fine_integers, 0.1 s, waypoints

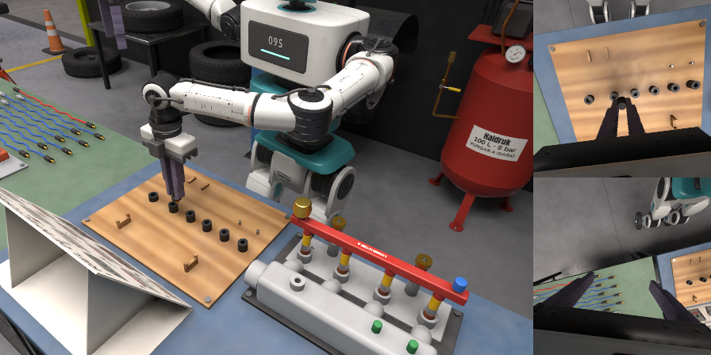R 349 -461 307, 0 0 -100, 26 97 1, 128. L 510 10 77, 0 0 -100, -13 99 0, 17. Base. Camera 897 636 651, -61 -53 -60, -67 74 4
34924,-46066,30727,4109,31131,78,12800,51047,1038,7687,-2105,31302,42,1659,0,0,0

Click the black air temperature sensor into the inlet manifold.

34927,-46055,30777,4010,31174,6,12800,51167,3767,8478,-2078,31336,37,0,-33,1,-1
